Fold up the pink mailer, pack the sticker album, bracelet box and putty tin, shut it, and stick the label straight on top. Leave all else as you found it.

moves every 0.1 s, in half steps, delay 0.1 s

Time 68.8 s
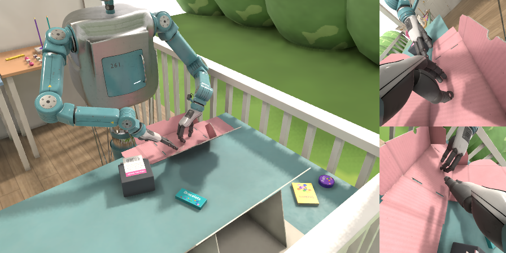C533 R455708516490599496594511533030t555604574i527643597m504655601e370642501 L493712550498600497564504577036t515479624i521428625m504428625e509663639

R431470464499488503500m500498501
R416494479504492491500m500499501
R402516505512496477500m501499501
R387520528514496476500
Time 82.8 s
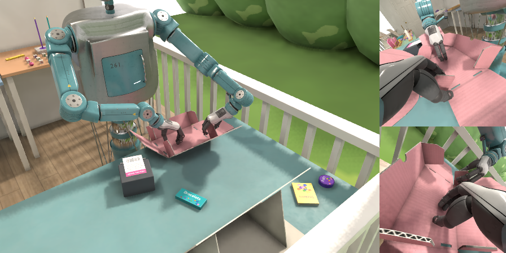C533 R478712541505600501595495530027t515526625i521568626m504567625e389645507 L521704554476594526585507553032t515477624i521430626m504429625e518646608

hold
hold
L500502500502498499500t500496500i500507500m500505500
L499502498502496496500
Rt500502500 L499500498501496495500t500496500i500507500m500505500
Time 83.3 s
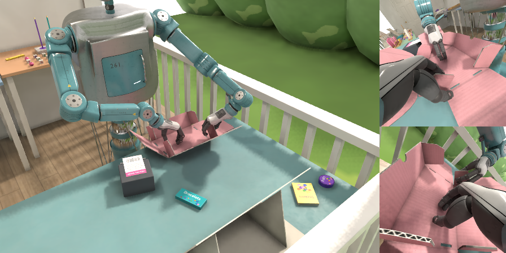C533 R478712541505600501595495530027t515526625i521568626m504567625e389645507 L521705554477594526584506553031t515476624i521431626m504430626e518647608

L499500498502496496500t500495500i500507500m500506500
Lt500495500i500507500m500506500
Lt500495500i500508499m500506500
Rt500502499 Lt500495500i500508499m500506500
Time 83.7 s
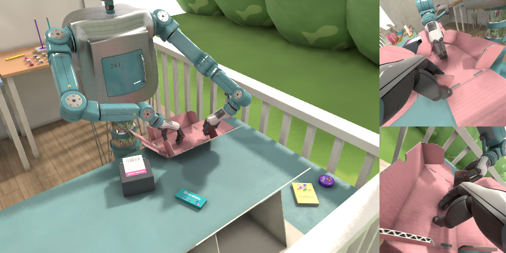C533 R478712541505600501595495530027t515526625i521568626m504567625e389645507 L521705553478594527583503555016t515471625i521441626m504438626e518647610

Lt500495500i500507500m500506500
Lt500495500m500506500
Lt500495500m500506500
Rt500502500
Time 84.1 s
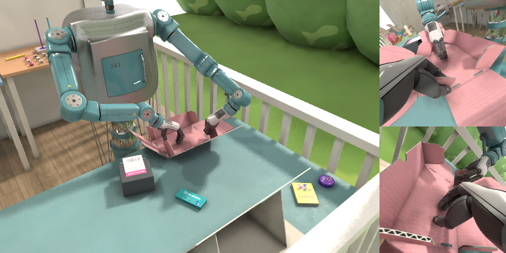C533 R478712541505600501595495530027t515526624i521568626m504567625e389645507 L521705553478594527583503555003t515465625i522449626m504445626e518648610

L500502500498500497500t500496499i499504499m500501499
L496504505488500491500t501492497i499507497m500501498
L493506511478500485500t501489496i499509497m500502498
L492506514473500481500i499507497
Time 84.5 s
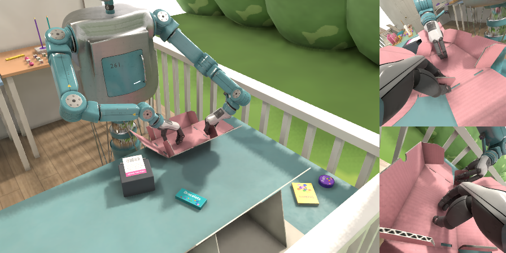C533 R478712541505600501595495530026t515526624i521568626m504567625e389645507 L520705554481595524583502555000t515464625i521450625m504447625e519649613

Rt500503501 L492506514473500481500i499505498
L492508514471500482500
L492510514471500482500
L493510511471500482500
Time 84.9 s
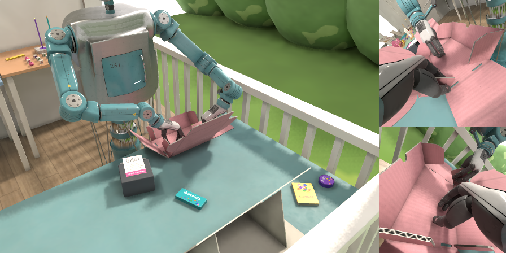C533 R478712541505600501595495530026t515526625i521568626m504567625e389645507 L519707556496600504584502555000t515463624i521450625m504448625e519654630

L493510511473500481500
L493512511473500481500
L493514511471500482500
Rt500502499 L494514510471500482500
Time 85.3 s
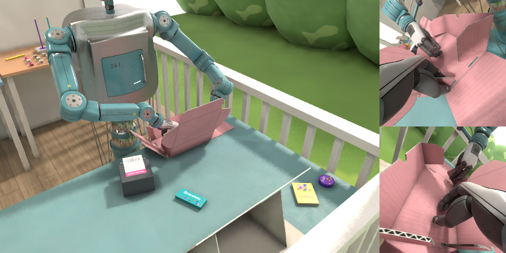C533 R478712541505600501595495530026t515526625i521568626m504567625e389645507 L518708557510598483584501555000t515463624i521450625m504448625e516656644

L493514508473500481500
L495514507477500483500
L497514506481500488500
L499514503489500493500
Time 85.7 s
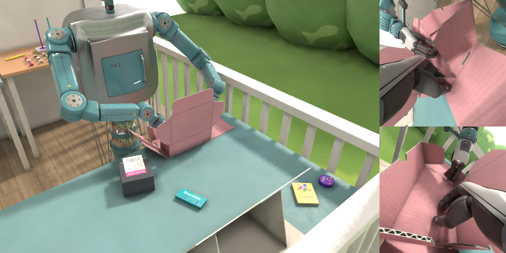C533 R478712541505600501595495530026t515526624i521568626m504567625e389645507 L517711559523590464584500555000t515463624i521450625m504448625e512657655

L498514501
hold
hold
R500484500t500499500i500503500m500503500
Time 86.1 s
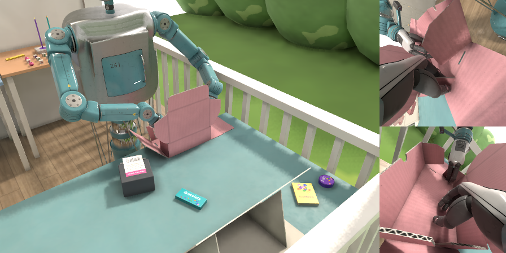C533 R478712541505600501595495530026t515526624i521568626m504567625e389645507 L516712559527587459584500555000t515463624i521450625m504448625e510657658

R498454501t500495500i500506500m500506500
R499422503t500494500
R495410507t500495500i500503500
R494406513501500497500e497458474
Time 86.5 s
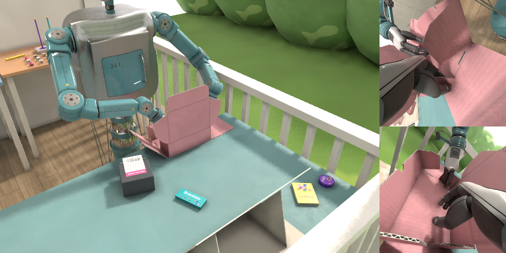C533 R477703542505600501595495530035t515523624i521573626m504572625e388642504 L516712559527587459584500555000t515463624i521450625m504448625e510657658

R488412519503500494500
R475436533509498479500
R462466547512496465500 L500508500
R452496562516496452500
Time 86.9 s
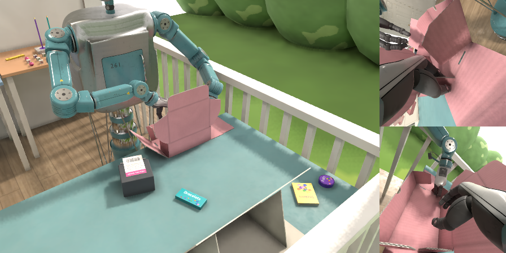C533 R475685546513599504594486530038t515521624i521573626m504573625e383637500 L516712559527587459584500555000t515463624i521450625m504448625e510657658

R449516573519496445500
R456528580517496453500
R470534589512498465500
R488540597506498478500
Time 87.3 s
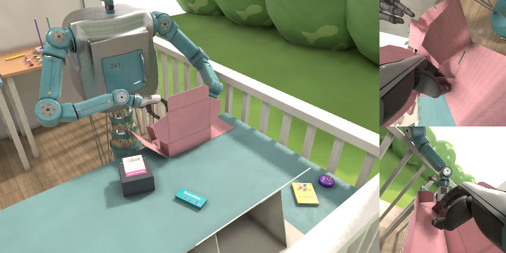C533 R466686562546587516583451529038t515521624i521573626m504573625e362654510 L516712559527587459584500555000t515463624i521450625m504448625e510657658

R504546599504500491500
R526554586
R545560571500500500500
R558560552
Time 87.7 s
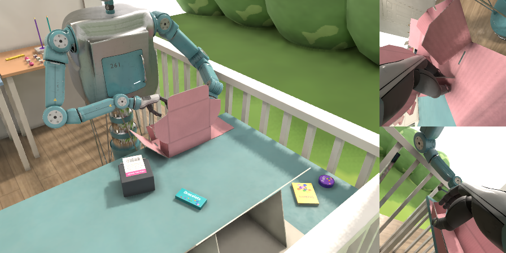C533 R467695582554582519577442527038t515521624i521573626m504573625e359669530 L516712559527587459584500555000t515463624i521450625m504448625e510657658

R560554532
R554536501
R544516477 Lm500501500
R533504469
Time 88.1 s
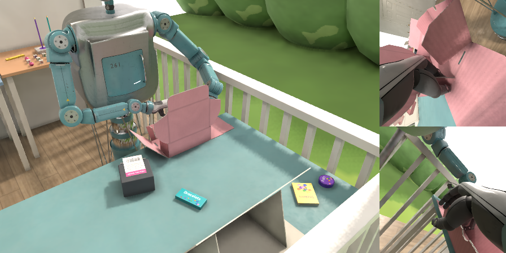C533 R479706589554582519577442527038t515521624i521573626m504573625e371673540 L516712559527587459584500555000t515463624i521450625m504448625e510657658

R525502472
R520502475
R516500479
R512500481
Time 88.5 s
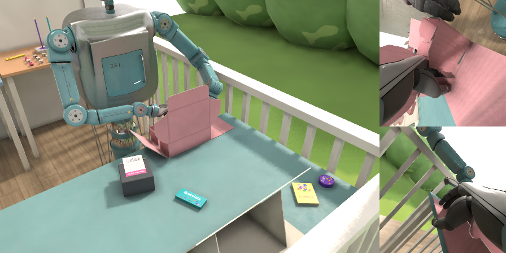C533 R485706583554582519577442527038t515521624i521573626m504573625e376671536 L516712559527587459584500555000t515463624i521450625m504448625e510657658

R512500484
R507502489
hold
hold
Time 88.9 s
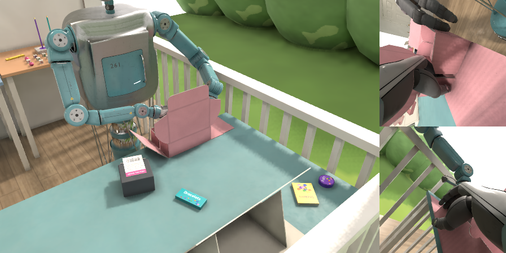C533 R487706580554582519577442527038t515521624i521573626m504573625e378670533 L517712559527587459584500555000t515463624i521450625m504448625e510657658

hold
L499508503493500495500
Rm499501500 L498510504484500488500
L498510504481500488500
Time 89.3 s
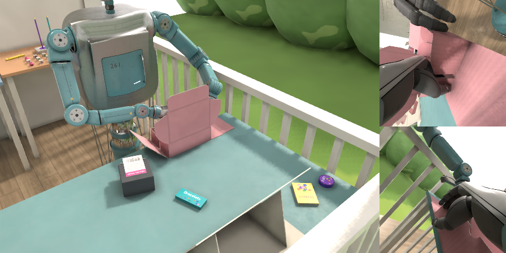C533 R487706580554582519577442528038t515521624i521573626m504573625e378670533 L517712559529584455583500555000t514463624i521450625m504447625e510657659

L498510504481500488500
L498510504480500486500
R497500499 L498510504481500488500
R474498503 L499508503489500493500
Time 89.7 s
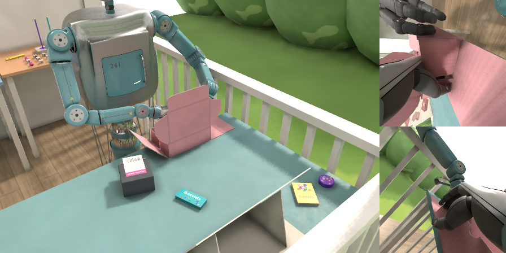C533 R487706580554582519577442528038t515520624i521573626m504574625e378670533 L516712559537573443583500555000t514463624i521451625m504447625e506657664

R447496505
R427494489
R414494466m501500500
R401496444 L498508501
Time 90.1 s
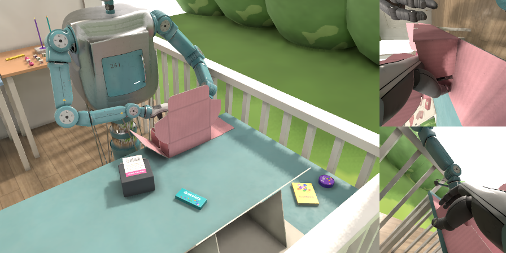C533 R475705578554582519577443527038t515520624i521573626m504574625e368670532 L517712559539571442583500555000t515463624i521450625m504447625e505657666

R392496433
R388496428
R389494427
R392488424
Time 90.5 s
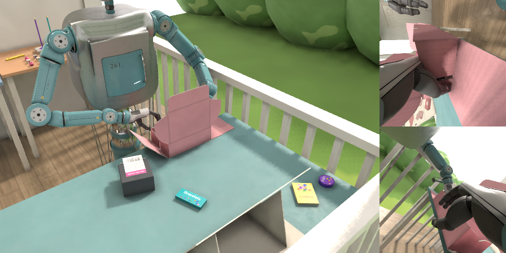C533 R451704564554582519577443527038t515520624i521573626m504574625e345662523 L516712559539571442583500555000t515463624i521450625m504447625e505657666

R394482420
R401480420499498498500
R413482421495496496500
R443490417483492491500
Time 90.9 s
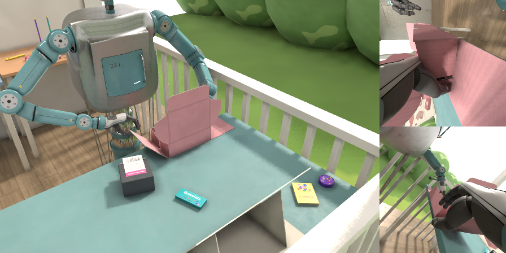C533 R429700547555582518576442528038t515520624i521573626m504574625e326643515 L516712559539571442583500555000t515463624i521450625m504447625e505657666

R475500413469488486500
R505510412456482479500
R523518411448478474500
R530520411446478471500
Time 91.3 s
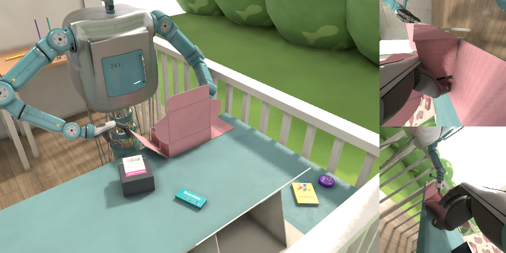C533 R425700528564577504565443551038t515520624i521573626m505574625e322634511 L516712559539571442583500555000t515463624i521450625m504447625e505657666

R534518414447480472500
R544514424459484480500
R557510438471490486500
R557506454484496493500
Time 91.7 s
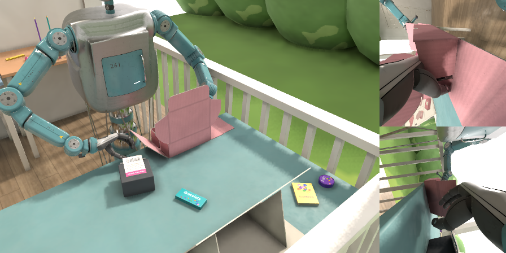C533 R434703510577563490546455576038t515520624i521573626m505574625e331640509 L516712559539571442583500555000t515463624i521450625m504447625e505657666

R548502470
R527500487 Lt503489496m500500499
hold
hold
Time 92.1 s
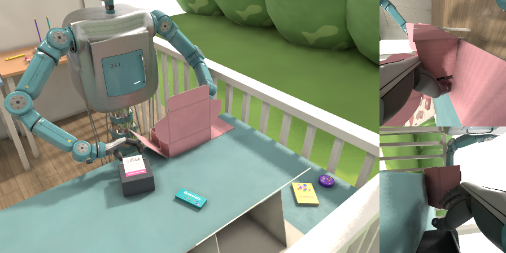C533 R442704505579561489544457579038t515520624i521573626m505574625e340643506 L517712559539571442583500555000t515463624i521450625m504447625e505657666

R500500500
R503500501
R506494503
R513488506
R518482511
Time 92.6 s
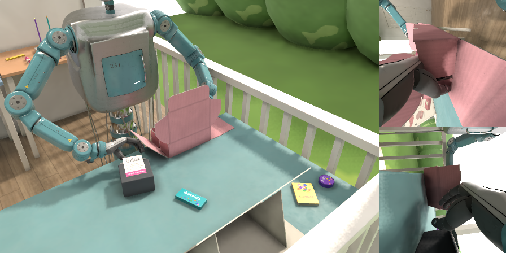C533 R443703505579561488544457579038t515520624i521573626m505574625e340643506 L517712559539571442583500555000t515463624i521450625m504447625e505657666

R523476517
R528474521502498499500
R533472522
R536472523501498497500
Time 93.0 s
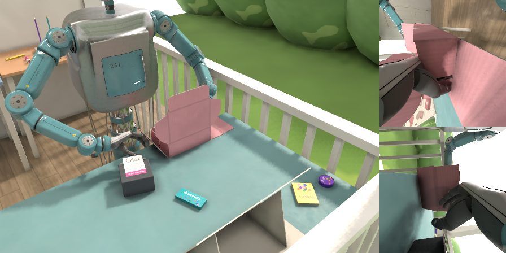C533 R449698509579561489544457579038t515520624i521573626m505574625e341642505 L517712559539571442583500555000t515463624i521450625m504447625e505657666

R537472525501498497500
R539478528502496496500m499499500
R539488528
R542494529502496496500
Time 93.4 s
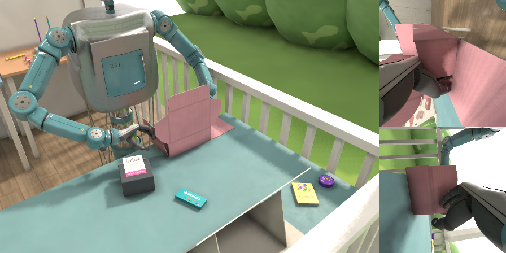C533 R457692515580559491541455579038t515520624i521573626m504573625e346642503 L517712559539571442583500555000t515463624i521450625m504447625e505657666

R543498531
R543502531500502500500 Lt502490496m500502499
R543506531497506506500m500502501
R539512533494508510500
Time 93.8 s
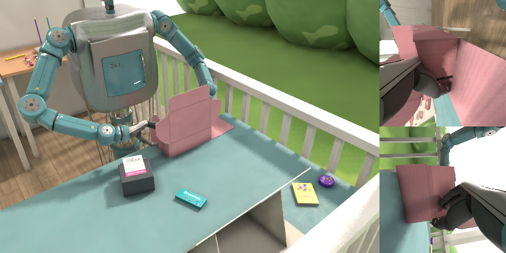C533 R466692521581558492541455579036t515520624i520569625m504573625e353645504 L517712559539571442583500555000t515464624i521451625m504448624e505657666

R537518532491512512500i501506501m501501500
R525522527488520519500i501509502
R514526520485526522500i501508501 Lt501489497
R504530511486520520500i502506501
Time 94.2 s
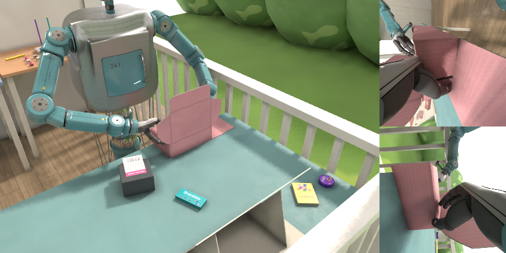C533 R472695526572566478555466576038t515520624i520573625m504574625e360644502 L517712560539571442583500555000t515464624i521451625m504449624e505657666

R501532506490514515500
R497532502490514515500i502500500
R493528500489518518500i501498500
R492526498485524522500i501497500
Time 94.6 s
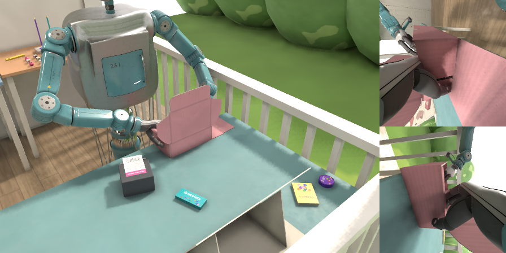C533 R472701527561571464567478571041t515520624i522578626m505574625e366642500 L517712560539571442583500555000t515464624i521451625m504449624e505657666

R491524500483524523500i500496500
R493514500488516516500i500495500
Ri500495500
Ri500495499
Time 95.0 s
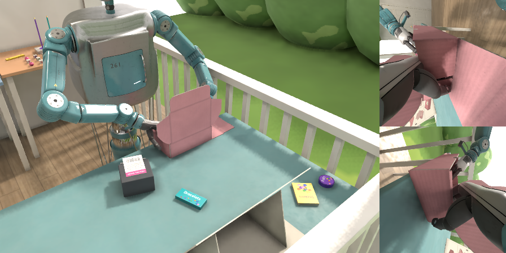C533 R470705527546574451578493563040t515520624i522576626m505574625e373640500 L517712560539571442583500555000t515464624i521451625m504449624e505657666

R499502498i500495499
hold
hold
Ri500496500
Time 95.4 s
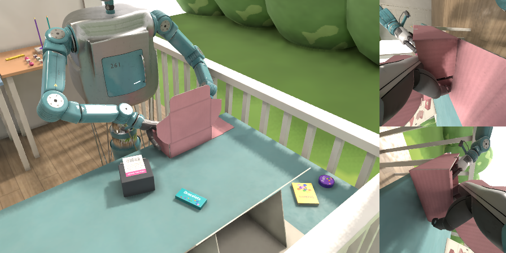C533 R469705527546574451578494562039t515520624i522574625m505574625e373640500 L517712560539571442583500555000t515464624i521451625m504449624e505657666

R501502497t500502500i500498500m500497500
R502508496498502504500t500504500i499500500m500495500e513494499
R503514494497504506500m500495500
R502516492496502505500t500504500m500495500
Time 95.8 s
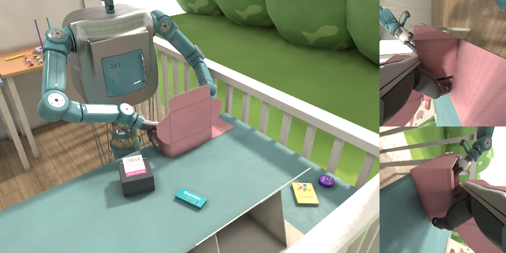C533 R470706526544574449579495562035t515523624i521574626m505570625e374640500 L517712560539571442583500555000t515464624i521451625m504449624e505657666

R500512491496502505500t500503500i500499500m499500500
R495508491t500503500
R493504492t500503500
R494502494t500503500
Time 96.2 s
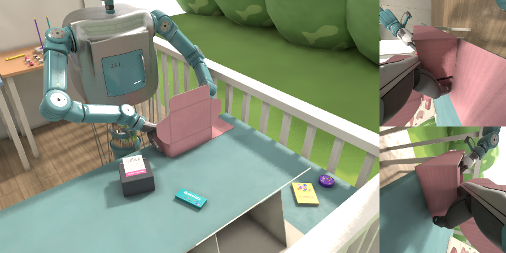C533 R469708525542574447579499561032t515526624i521574626m504571626e376640500 L517712560539571442583500555000t515464624i521451625m504449624e505657666

Rt500503501
Rt500503500
Rt500504500
Rt500505500
